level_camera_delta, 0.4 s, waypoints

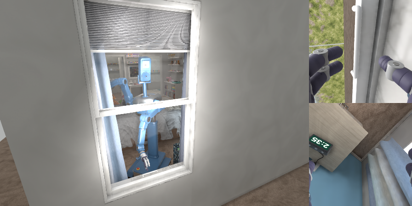R -524 458 1463, 0 100 0, 92 0 -39, 126, tips 0 -75 146, 12 74 147, -12 74 147. L -96 968 1166, 36 41 -84, -16 91 38, 50, tips 0 35 146, 12 -32 146, -12 -33 146. Camera 1700, -1 27 96, 100 3 0

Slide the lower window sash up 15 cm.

R500500500 L511509475500500500476t500487500i500512500m500513500
